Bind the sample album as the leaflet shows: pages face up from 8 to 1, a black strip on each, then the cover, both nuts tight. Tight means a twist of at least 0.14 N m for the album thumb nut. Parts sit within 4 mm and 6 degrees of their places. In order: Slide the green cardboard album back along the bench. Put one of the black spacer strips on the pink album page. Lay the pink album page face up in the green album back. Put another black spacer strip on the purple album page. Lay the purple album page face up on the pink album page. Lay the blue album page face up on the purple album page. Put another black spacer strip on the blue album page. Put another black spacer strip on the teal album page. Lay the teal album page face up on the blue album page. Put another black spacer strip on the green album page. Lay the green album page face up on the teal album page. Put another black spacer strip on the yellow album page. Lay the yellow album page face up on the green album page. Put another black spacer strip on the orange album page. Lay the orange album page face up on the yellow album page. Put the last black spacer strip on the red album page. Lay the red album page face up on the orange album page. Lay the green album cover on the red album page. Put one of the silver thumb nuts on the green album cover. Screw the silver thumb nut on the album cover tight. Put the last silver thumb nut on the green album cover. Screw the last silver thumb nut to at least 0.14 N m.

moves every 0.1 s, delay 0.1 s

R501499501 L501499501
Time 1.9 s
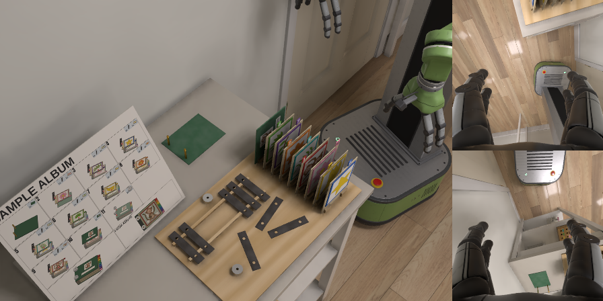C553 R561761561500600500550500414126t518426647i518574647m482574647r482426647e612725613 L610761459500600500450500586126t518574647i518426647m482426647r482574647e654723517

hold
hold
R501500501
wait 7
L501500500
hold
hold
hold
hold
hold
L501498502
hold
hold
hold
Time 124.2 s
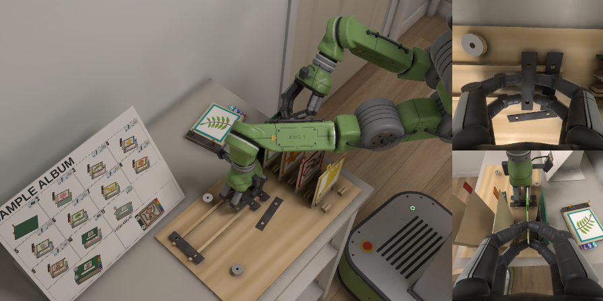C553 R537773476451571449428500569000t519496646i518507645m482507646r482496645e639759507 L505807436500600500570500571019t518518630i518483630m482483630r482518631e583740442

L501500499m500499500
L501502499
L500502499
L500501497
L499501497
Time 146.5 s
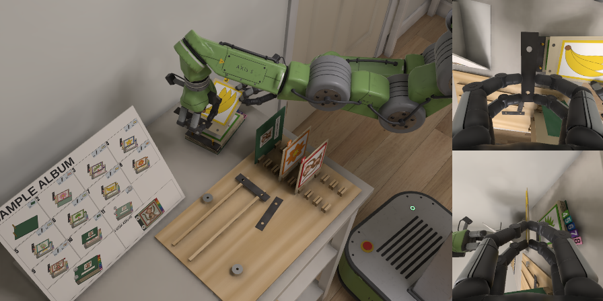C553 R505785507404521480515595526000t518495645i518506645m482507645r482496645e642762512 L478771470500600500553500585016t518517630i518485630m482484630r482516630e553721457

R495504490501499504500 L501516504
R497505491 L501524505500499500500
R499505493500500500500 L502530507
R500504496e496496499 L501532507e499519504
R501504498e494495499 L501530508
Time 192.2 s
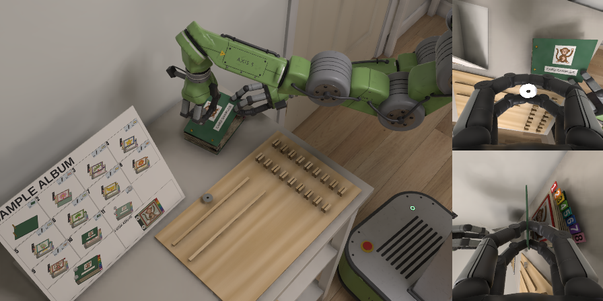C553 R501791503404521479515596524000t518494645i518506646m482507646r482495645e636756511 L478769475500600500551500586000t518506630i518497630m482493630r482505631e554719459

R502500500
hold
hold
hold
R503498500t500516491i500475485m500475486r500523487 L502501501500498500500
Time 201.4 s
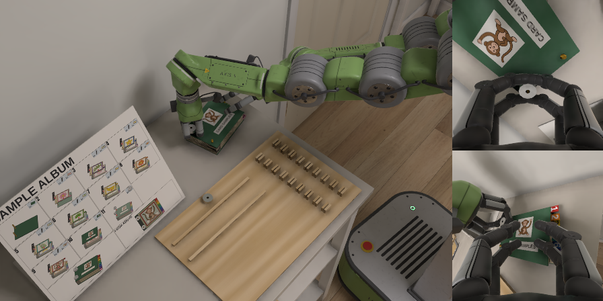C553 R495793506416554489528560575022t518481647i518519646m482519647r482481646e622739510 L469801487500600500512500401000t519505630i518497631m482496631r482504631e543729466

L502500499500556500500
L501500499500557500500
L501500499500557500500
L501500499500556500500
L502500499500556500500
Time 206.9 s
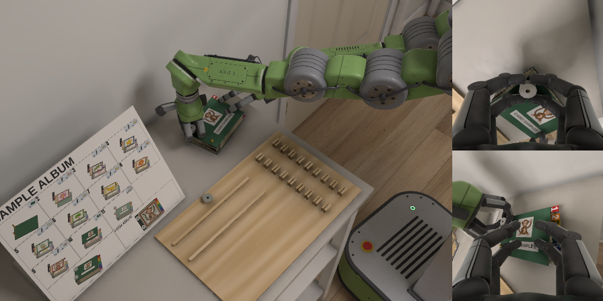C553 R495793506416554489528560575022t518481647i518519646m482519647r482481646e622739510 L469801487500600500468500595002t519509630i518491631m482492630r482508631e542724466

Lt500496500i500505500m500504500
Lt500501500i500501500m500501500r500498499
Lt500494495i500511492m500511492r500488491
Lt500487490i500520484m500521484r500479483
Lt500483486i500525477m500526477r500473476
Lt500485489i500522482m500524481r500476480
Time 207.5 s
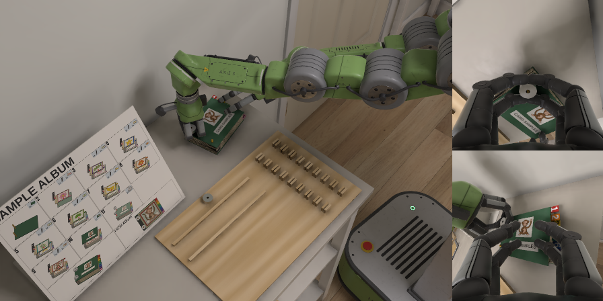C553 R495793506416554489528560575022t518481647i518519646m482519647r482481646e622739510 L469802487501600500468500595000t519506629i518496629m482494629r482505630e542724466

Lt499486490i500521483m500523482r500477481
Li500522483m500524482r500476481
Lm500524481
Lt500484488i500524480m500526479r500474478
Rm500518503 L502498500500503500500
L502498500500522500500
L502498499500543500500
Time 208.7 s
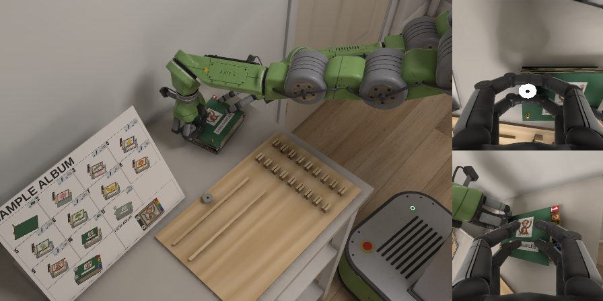C553 R495793506416554489528560575022t518481647i518519646m482519647r482481646e622739510 L469801487500600500570500571000t519504630i518497630m482496631r482504631e543726466

L502500500500557500500t500490492i500516488m500518487r500483487
L502500500500557500500t500492493i500514490m500515489r500486489
L502499500500557500500t500491493r500485489
L502500499500557500500i500515489
L501500500500557500500i500514490
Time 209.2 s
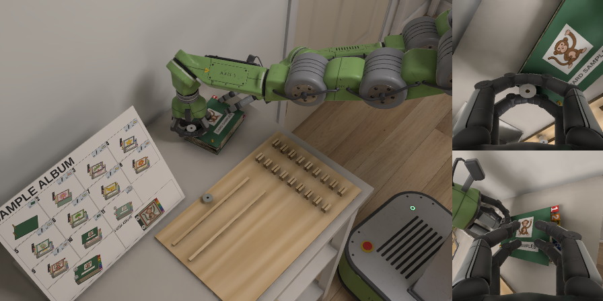C553 R495793506416554489528560575022t518481647i518519646m482519647r482481646e622739510 L469801487500600500599500488000t519504630i518497630m482496631r482504631e543728466

L502500500500557499500
L502500499500557499500
L502500499500557500500
L502499499501557500500
L502499500501557500500
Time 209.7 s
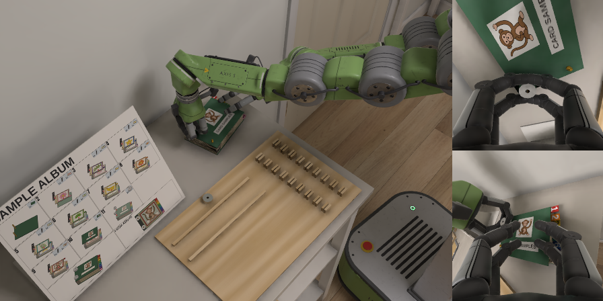C553 R495793506416554489528560575022t518481647i518519646m482519647r482481646e622739510 L469801487500600500542500409000t519504630i518497630m482496631r482504631e543728466

L502500500500557500500
L502500499500557500500
L502499499500557500500
L501499500500557500500
L501500500500557500500r500486489
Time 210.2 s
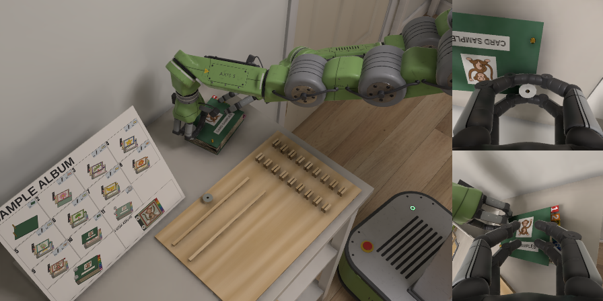C553 R495793506416554489528560575022t518481647i518519646m482519647r482481646e622739510 L469801487501600500437500422000t519504630i518497630m482496631r482504631e543728466

L502500499500557500500
L502499499500557500500
L501499500500557500500r500485489
L501500500501557500500
L502500500501557500500
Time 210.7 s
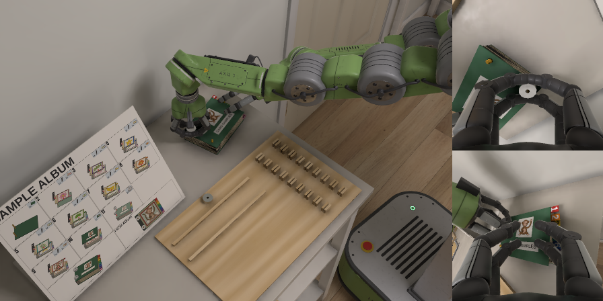C553 R495793506416554489528560575022t518481647i518519646m482519647r482481646e622739510 L469801487501600499400501502000t519504630i518497630m482496631r482504631e543728466

L502499499501553500500t500492494m500514490r500486490
L502499499500535500500t500496496i500507494m500509493r500492493
Lt500505499i500496498m500497497r500503497
Lt500511500i500488500m500489499r500511499
L501499500500500501500t500511501i500487501m500488501r500511501
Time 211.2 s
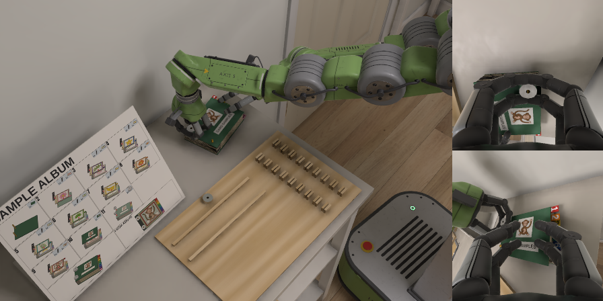C553 R495793506416554489528560575022t518481647i518519646m482519647r482481646e622739510 L470802487501600500420501559000t519506629i518496629m482495629r482506629e543728466

Lt500508502i500490502m500490502r500510502
Lt500503501m500496501r500505501
Lt500501500r500501500
L502499500500496500500
L502499500500478500500
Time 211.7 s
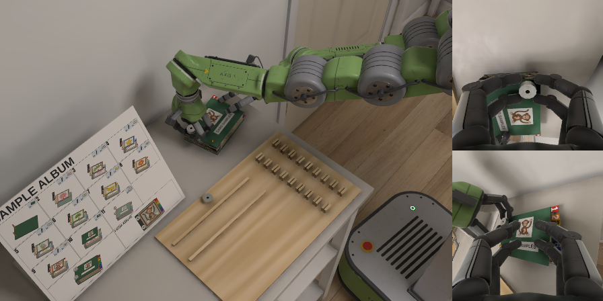C553 R495793506416554489528560575022t518481647i518519646m482519647r482481646e622739510 L469802487500600500419500559016t519516631i518484631m482484631r482516631e543729466

L502499500500458500500
L502499500500446500500
L502499500500444500500
L502500499500444500500
L501499499500444500500e500498500
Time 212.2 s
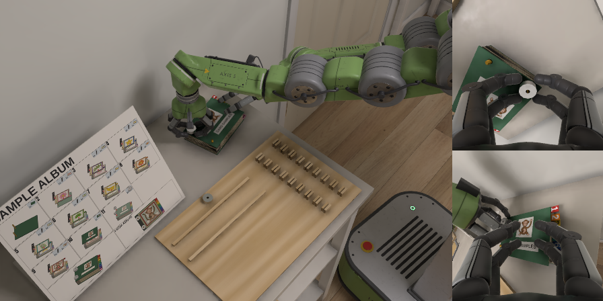C553 R495793506416554489528560575022t518481647i518519646m482519647r482481646e622739510 L469802487500600500403500474016t519516631i518484631m482484631r482516631e543728466

L502499500500444500500
Rm500517504 L502499500500444500500
L502499500500444500500e499497501
L502499500500444500500e499498500
L501499500500445500500e499498501
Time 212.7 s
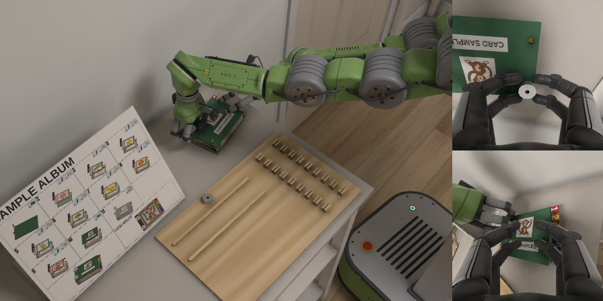C553 R495793506416554489528560575022t518481647i518519646m482519647r482481646e622739510 L469802487500600500460500408016t519516631i518484631m482484631r482516631e543729466

Re499497500 L501499500500444500500
L502499500500444500500e499497500
Rm500517503 L502499500500444500500e500498500
L502501500500444500500e500499500
L501499500500444500500e499497500
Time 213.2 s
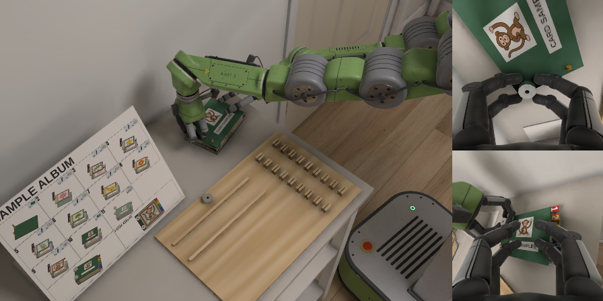C553 R495793506416554489528560575022t518481647i518519646m482519647r482481646e622739510 L469802487500600500563500423016t519516631i518484631m482484631r482516631e543728466

L502499500500444500500
L502499499500444500500e499497500
L502499500500444500500e499497500
L501498500500445500500e499497500
L501499500500444500500
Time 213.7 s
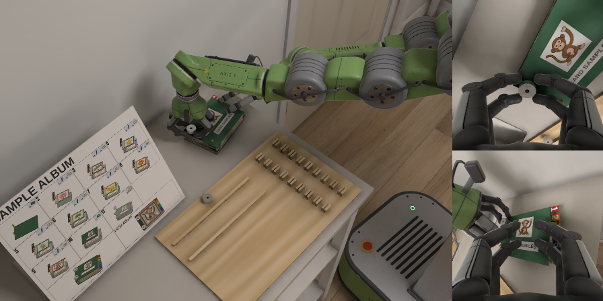C553 R495793506416554489528560575022t518481647i518519646m482519647r482481646e622739510 L470801487500600500600500501016t519516631i518484631m482484631r482516631e543727466

L501499500500444500500e499496500
L502499500500444500500
L502500499499444500500
Rm500516502 L502500499499444500500e500496500
L501499500500444500500
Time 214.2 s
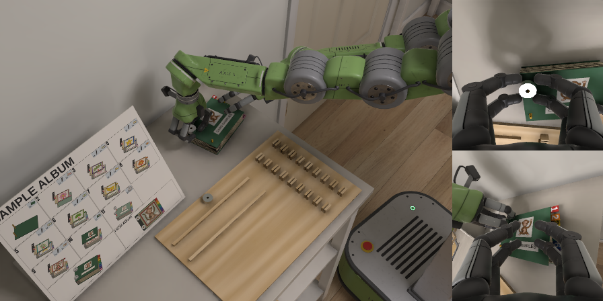C553 R495793506416554489528560575022t518481647i518519646m482519647r482481646e622739510 L469801487500600500544500590016t519516631i518484631m482484631r482516631e542725466

L502499500500445500500
Rm500517503 L501498500500448501500e499496500
L502499500500466500500
L502499500500487500500
hold
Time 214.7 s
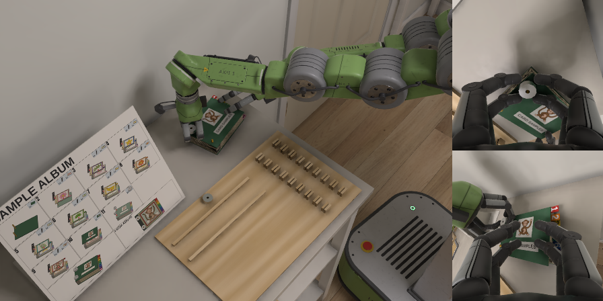C553 R495793506416554489528560575022t518481647i518519646m482519646r482481646e622738510 L469801487501600500477500597016t519516631i518484631m482484631r482516631e542724466

Lt500496500i500503500m500503500r500497500
L502499500500500500500t500494500i500505500m500505500r500495500
Li500505500m500505500r500495500
Lt500496500i500505500m500505500r500495500
Rm500516504 Lt500497500i500505500m500505500r500495500
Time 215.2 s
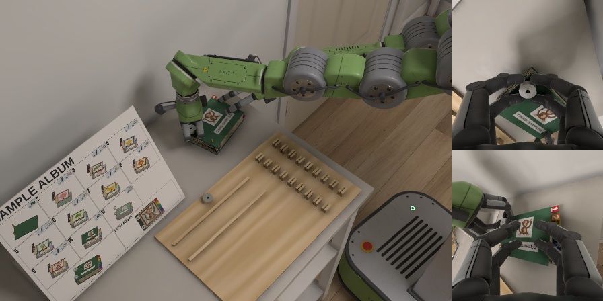C553 R495793506416554489528560575022t518481647i518519646m482519646r482481646e622738510 L469802487501600500476500597006t519511631i518488631m482489631r482511631e542723466

Lt500497500i500505500m500505500r500495500
Lt500496500i500505500m500505500r500495500
Lt500496500
Lt500497497i500507496m500506496r500493496
Lt500489492i500518487m500518487r500482487
Lt500483486i500526478m500526478r500474478
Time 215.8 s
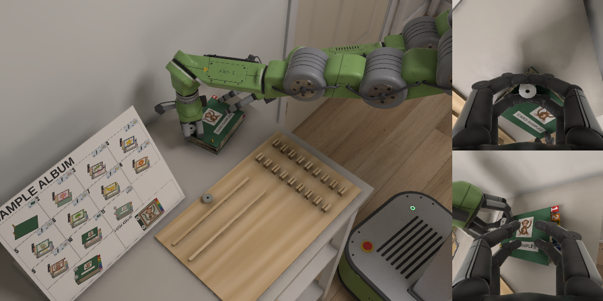C553 R495793506416554489528560575022t518481647i518519646m482519647r482481646e622738510 L469802487501600500476500597000t519506631i518494631m482493631r482506631e542723466

Li500525479m500526479
Lt499487490i500521484m500521485r500480485
Lt499487491i500521485
hold
Lt500486490i500521484r500480484
Li500522483m500521483r500479483
L502499500500504500500t500485489i500523482m500522483r500478483
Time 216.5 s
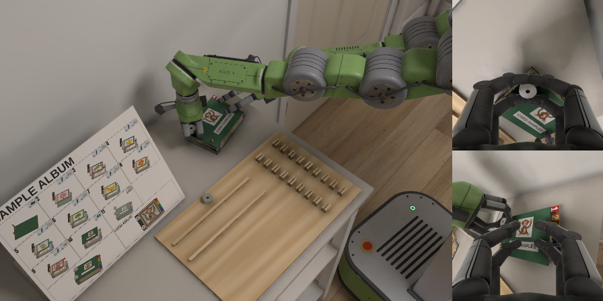C553 R495793506416554489528560575022t518481647i518519646m482519647r482481646e622738510 L469802487501600500477500597000t518506630i518495631m482496630r482504630e542724466

L502499500500522500500m500523482r500478482
L502499500500542500500t500484488i500524481m500523481
Rm500517503 L502499500500553500500t500485489i500523482m500522482r500478482
L502499500500556500500
L502499499500556500500i500522483m500521483r500479483
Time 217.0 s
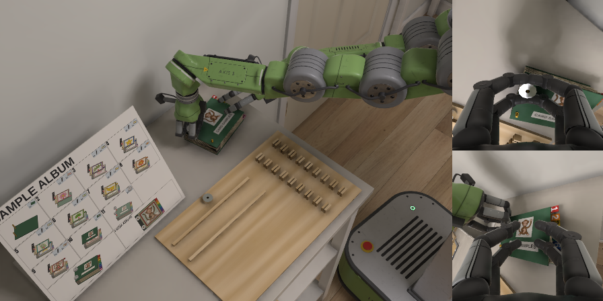C553 R495793506416554489528560575022t518481647i518519646m482519647r482481646e622738510 L469801487501600500535500594000t518505631i518495631m482496631r482504631e542724466

L502499499500556500500t500486490i500521484m500520485r500480485
L502500500501556500500t500487490r500481485
L502500500501556500500t500488491i500519486m500518486r500482486
L502499499500556500500i500518487m500517487r500483487
L502499499500556500500
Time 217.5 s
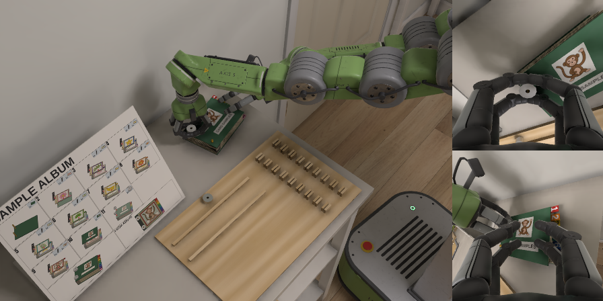C553 R495793506416554489528560575022t518481647i518519646m482519647r482481646e622738510 L469802487500600500598500522000t518505631i518495631m482496631r482504631e543726466

L502500500500556500500
L502500500500556500500
L502499500500556500500
L502499500500556500500
L502500499500556500500
